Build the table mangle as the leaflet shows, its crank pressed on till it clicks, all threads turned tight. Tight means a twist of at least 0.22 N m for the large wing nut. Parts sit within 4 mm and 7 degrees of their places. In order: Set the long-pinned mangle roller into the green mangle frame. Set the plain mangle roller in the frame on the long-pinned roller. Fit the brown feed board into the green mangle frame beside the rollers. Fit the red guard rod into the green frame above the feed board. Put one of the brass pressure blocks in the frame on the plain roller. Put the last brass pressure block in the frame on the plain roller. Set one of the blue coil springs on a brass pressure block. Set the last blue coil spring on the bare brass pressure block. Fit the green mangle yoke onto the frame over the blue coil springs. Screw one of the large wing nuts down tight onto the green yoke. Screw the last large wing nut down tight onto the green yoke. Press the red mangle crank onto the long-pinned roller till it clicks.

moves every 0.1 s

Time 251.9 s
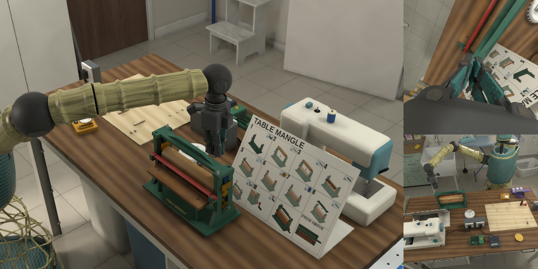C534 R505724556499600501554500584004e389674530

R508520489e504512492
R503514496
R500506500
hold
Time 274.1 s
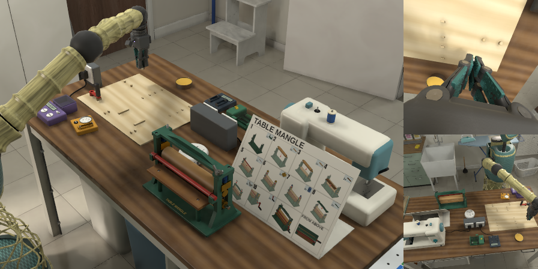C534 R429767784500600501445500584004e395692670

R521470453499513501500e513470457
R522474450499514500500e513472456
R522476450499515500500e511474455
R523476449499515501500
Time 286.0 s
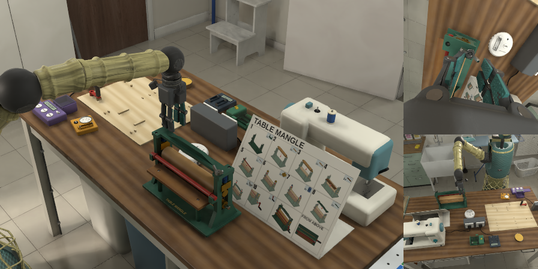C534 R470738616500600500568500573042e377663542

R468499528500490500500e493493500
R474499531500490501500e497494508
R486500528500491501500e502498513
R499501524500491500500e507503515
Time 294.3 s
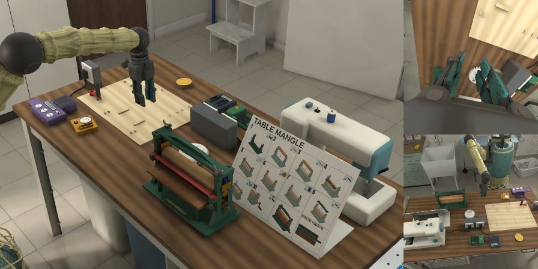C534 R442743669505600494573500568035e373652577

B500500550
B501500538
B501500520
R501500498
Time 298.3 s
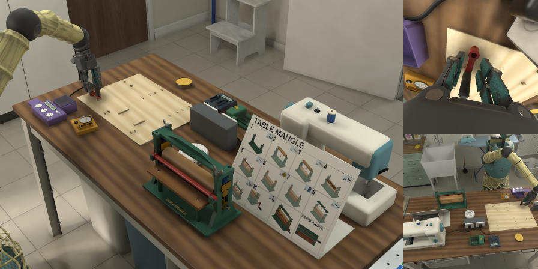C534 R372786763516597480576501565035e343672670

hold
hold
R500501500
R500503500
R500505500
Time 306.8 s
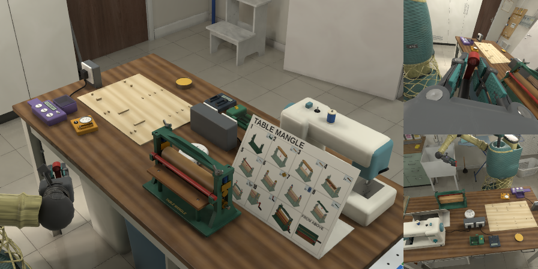C534 R395724528477526594597500523022e291685461

B504500500
B511500500
R501500499 B519500500
B526500501
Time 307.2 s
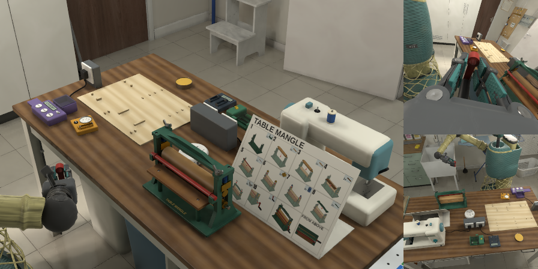C534 R399724526477526594597500523022e295685459

B533500501
B539500501
B545500501
B551500501
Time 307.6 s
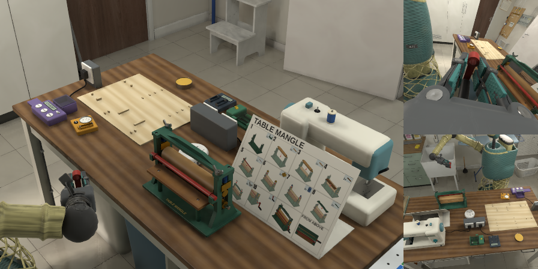C534 R411724519477526594597500523022e310685450

B555500501
B559500501
B563500501
B566500501
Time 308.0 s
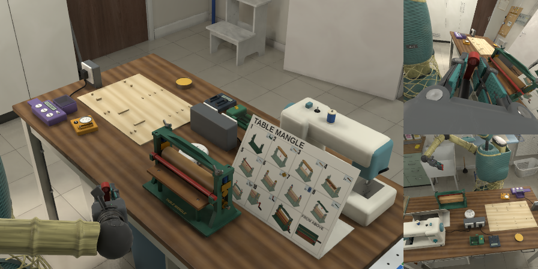C534 R433724506477526594597500524022e332685436

B567500501
B568500501
B568500501
B567500501
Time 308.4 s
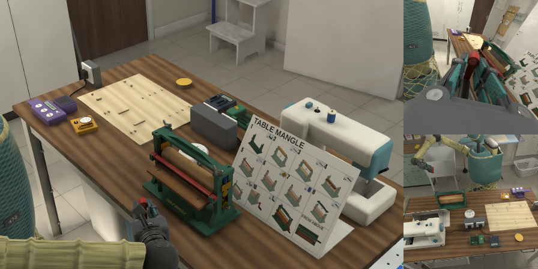C534 R462724488477526594597500524022e358685421

B566500501
B564500501
B561500501
B556500501
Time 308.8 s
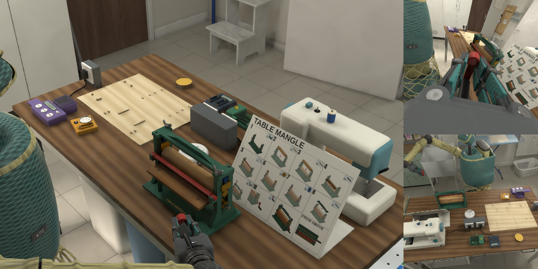C534 R486724474476526594597501524022e383685406

B552500501
B547500500
B541500500
B534500501
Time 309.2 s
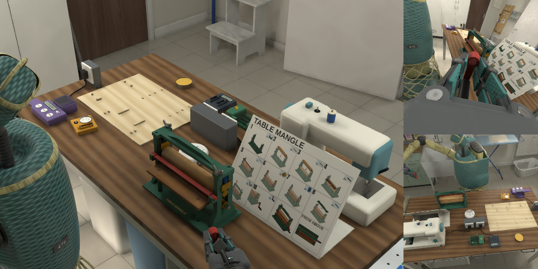C534 R503724464476526594597501524022e401685395

B527500501
B521500500
B514500500
hold
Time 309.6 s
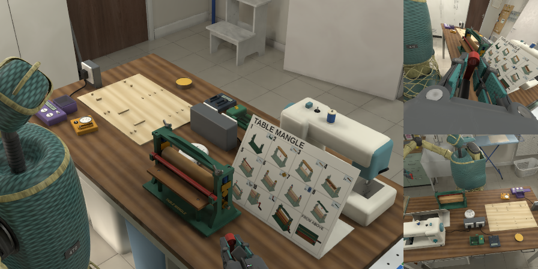C534 R513724458476526594597501525022e410685390

B501500505
B500500517
B500500532
R502502502 B500500545
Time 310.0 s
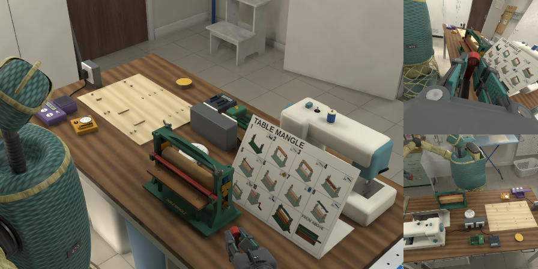C534 R516724464473526593596500528022e418685393

R501500503500499500500 B500500556
B499500564
B499500569
R499499501 B500500572
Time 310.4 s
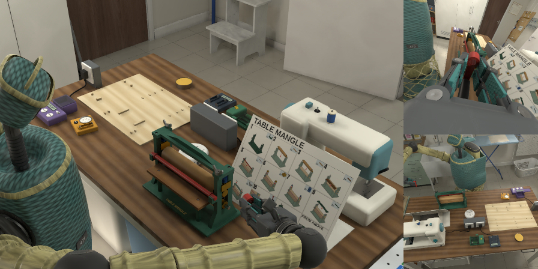C534 R528724498454526585588500548022e445685407

R500499501 B500500570
B500500565
B500500557
B500500546
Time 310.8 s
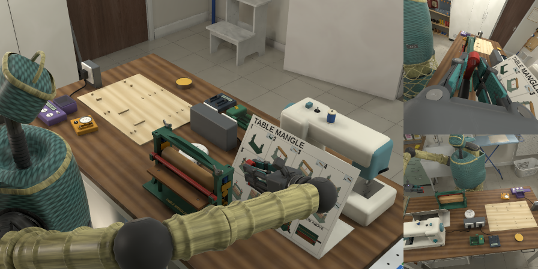C534 R532724533437526574576501565022e469685427

B500500534
R499500498 B500500520
hold
R500499497500501500500
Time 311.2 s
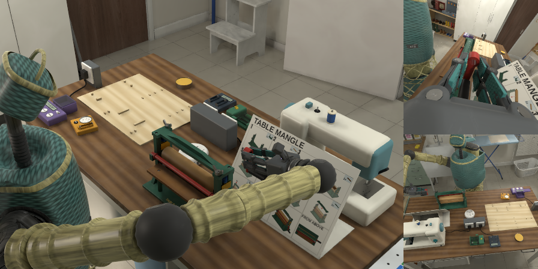C534 R532724545433526569572500570022e476685435

R500499499
hold
hold
hold
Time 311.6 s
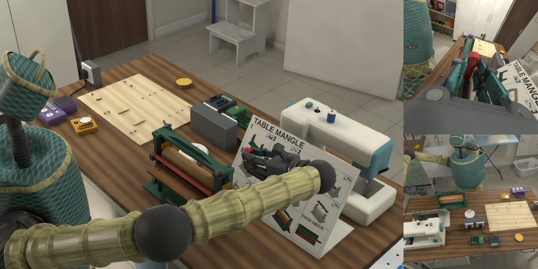C534 R532724545433526570572501569022e476685434

R494501500500501500500
R488504500
R483514500500502500500
R482526500500502500500
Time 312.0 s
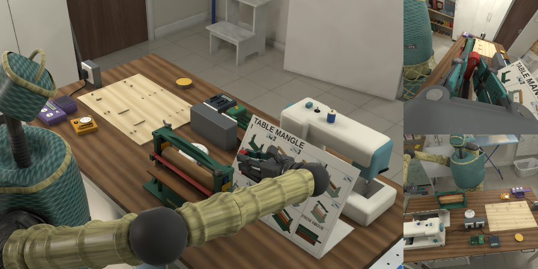C534 R527727545435526571574500568022e473684431

R487536499501502500500
R494542500
R498544500
R500544500e512520500
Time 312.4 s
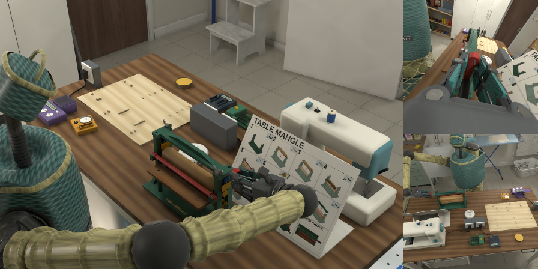C534 R523745544436525572575500566022e476690428

R500543500e512521500
R500544500e512520502
R500543501e512520503
R500543501e511521503
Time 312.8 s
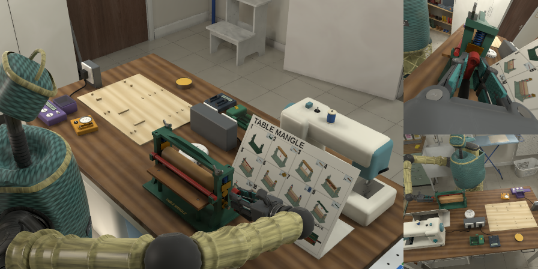C534 R523764545436525572575500566022e481699428

R500541500e510521502
R501537500
R500527500
R499517501
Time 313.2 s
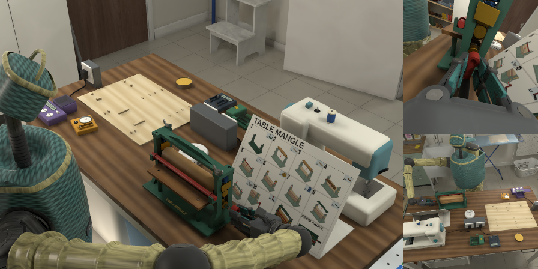C534 R524779544436525572575500566022e485708429

R499507500
hold
hold
hold
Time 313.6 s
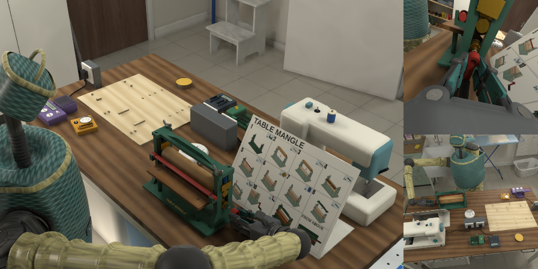C534 R523783544436525572575500566022e485708429

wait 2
R500499502
R498499503
R496500504
R496500505
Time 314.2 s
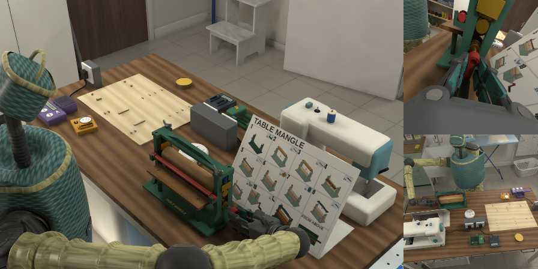C534 R523782545436525572575500566022e486708430

R497499505
R497499505
R496500504
R496500504
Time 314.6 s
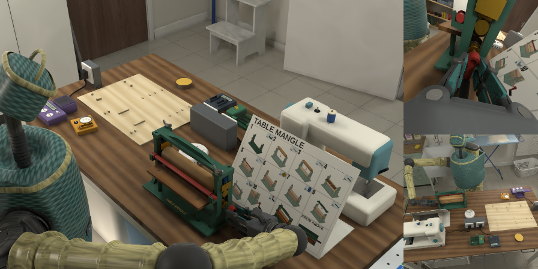C534 R521782548436525572575500566022e486708431

R496499504
R496499505
R496500505
R496500504
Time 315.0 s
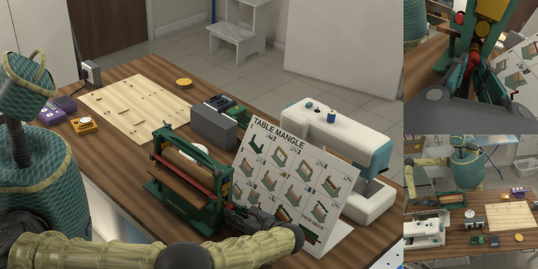C534 R520782549436525572575500566022e486707431

R496500504
R496499505
R496499505
R496500504
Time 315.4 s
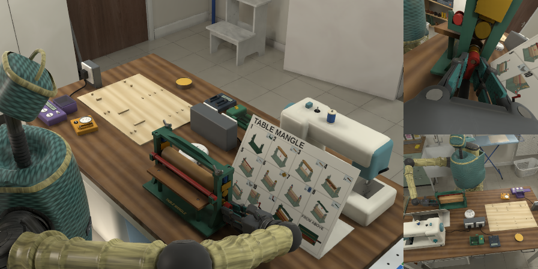C534 R518782551436526572575500566022e486707432

R495500505
hold
hold
R496500506
R496500505
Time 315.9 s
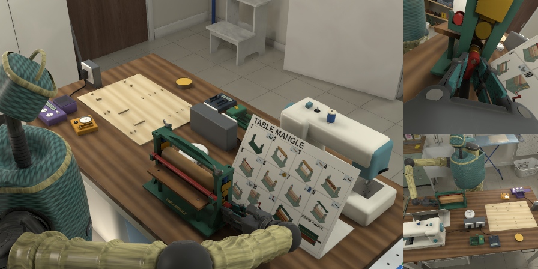C534 R518782551436525572575500566022e486707432

R497500504
R499500502
R500500501
R501500500
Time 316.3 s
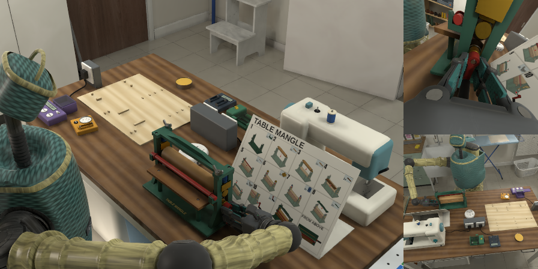C534 R518782551436525572575500566022e486707432

hold
hold
R501500499
R502500498
hold
hold
hold
R500500500
hold
hold
hold
R500500500
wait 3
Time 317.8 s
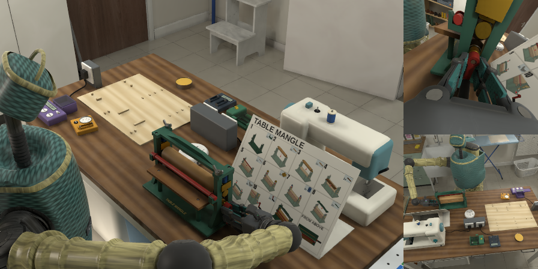C534 R518782551436525572575500566022e486707432

R500500500500500500520
hold
hold
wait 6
R500499500
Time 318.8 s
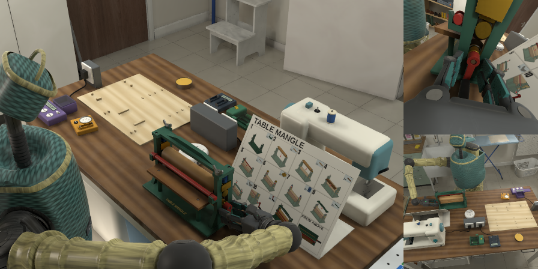C534 R518782551436525572575500566043e486707432

hold
hold
R500500499
R504498495
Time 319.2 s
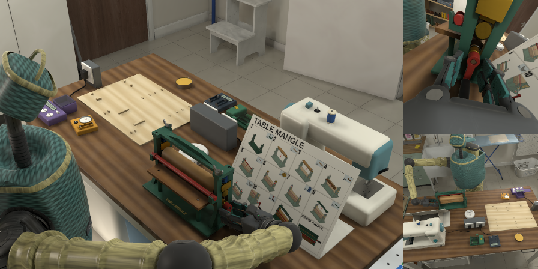C534 R518782551436525572575500566043e486707432

R509496490
R516494483
R521492478
R522489476
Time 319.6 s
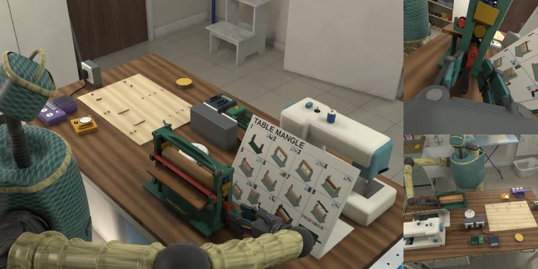C534 R525780544436525572575500566043e485707430

R521485477
R517477481
R512469486
R506461493
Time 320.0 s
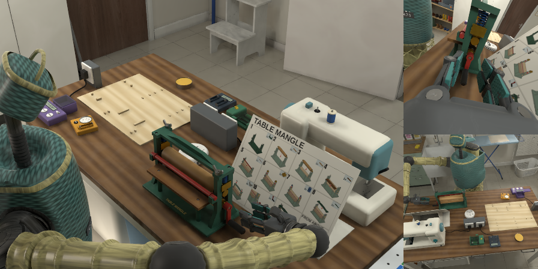C534 R533768534436525572575500566043e483703428

R502456499e490481497
R499455501e490481498
R499460500e490483498
R500471500e493488499
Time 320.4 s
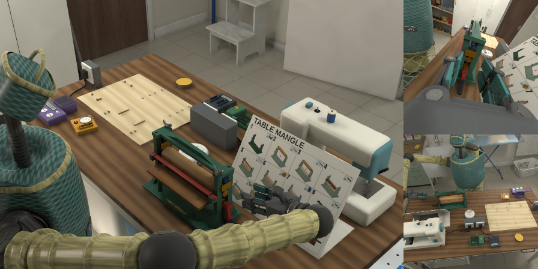C534 R533749534436526572575500566043e478695427

R500483500e496493500
R500493501e499498500
R500498501500500500500
hold
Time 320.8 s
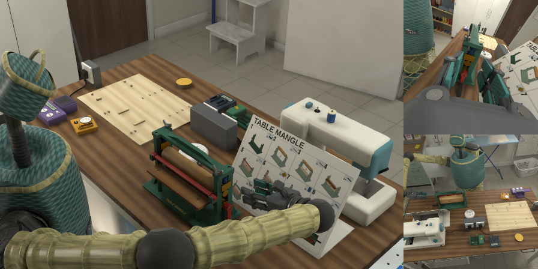C534 R533746534436526572575500566043e477693427

hold
hold
hold
hold
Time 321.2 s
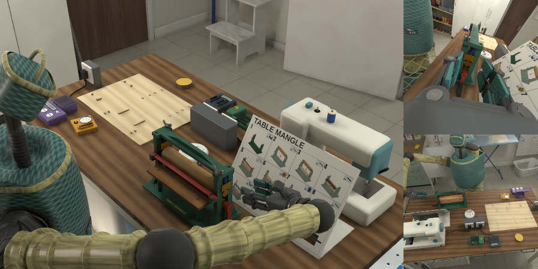C534 R533746534436526572575500566043e477693427

hold
hold
hold
hold
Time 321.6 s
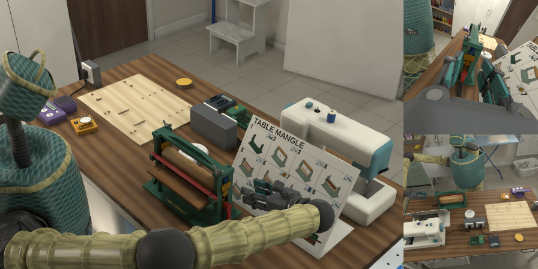C534 R533746534436526572575500566043e477693427

done
